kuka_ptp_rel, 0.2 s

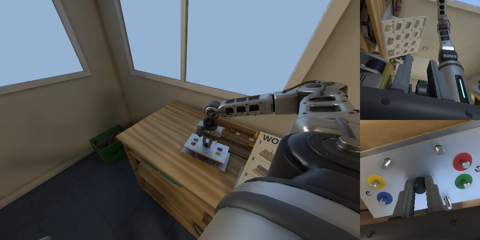R joints 81 89 -105 108 -98 67 94, 331 -445 861, 0 0 -100, 96 29 0, 17. L joints 102 51 -147 107 -159 -66 125, 302 102 1000, -32 -95 0, -1 0 100, 25. Torso joints 438. Base. Camera 106 -59 1327, 60 -54 -59, -67 -75 0

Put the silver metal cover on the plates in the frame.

R: PTP_REL {A1 -0.12, A2 -0.14, A3 -0.08, A4 -0.14, A5 -0.01, A6 -0.18, A7 0.02}
R: GRIP(0.0)
L: PTP_REL {A1 -0.01, A2 -0.05, A3 0.03, A4 -0.03, A5 0.03, A6 0.01, A7 0.03}
